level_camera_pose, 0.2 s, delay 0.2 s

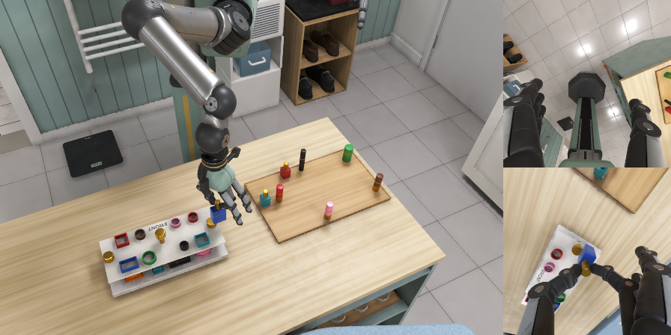R -82 946 720, 1 100 -3, 87 -2 -50, 9, tips 0 -16 144, 23 78 145, 0 11 145, -23 78 145. L 369 807 1425, 0 100 0, -10 0 -100, 126, tips 0 76 145, 23 -74 147, 0 -74 147, -23 -74 147. Base. Camera 1122, 0 75 66, 100 0 0
R479736430501600497587498450009t500500500i500500500m500500500r500500500 L592702606500600500490500400126t500500500i500500500m500500500r500500500 B500500500

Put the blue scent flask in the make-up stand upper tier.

R457732419500600494584497445000t500510497m500484493
